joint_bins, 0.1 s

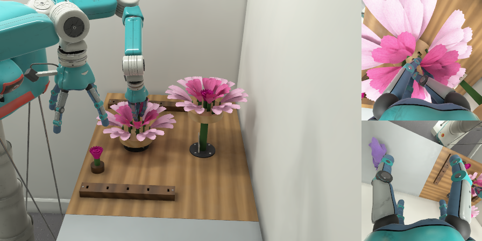R joints 105 44 -77 74 -71 100 143, 512 -152 447, 0 0 -100, 0 100 0, 126, tips 0 -73 123, 72 0 123, 0 72 123, -72 0 123. L joints 69 77 -94 119 74 -72 -21, 353 382 133, -4 20 -98, -12 97 20, 0, tips 0 -22 112, 9 0 128, 0 -26 132, -10 0 128. Torso joints 549. Base. Camera 1065 -817 946, -35 78 -52, 90 43 4

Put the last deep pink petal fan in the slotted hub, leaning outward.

128 128 128 128 128 128 128 255 128 128 128 128 128 128 128 128 128 128 128 128 127 129 128 128 127 129 127 0 128 128 128 128 128 128 128 128 128 128 128 128 128 128 128 128
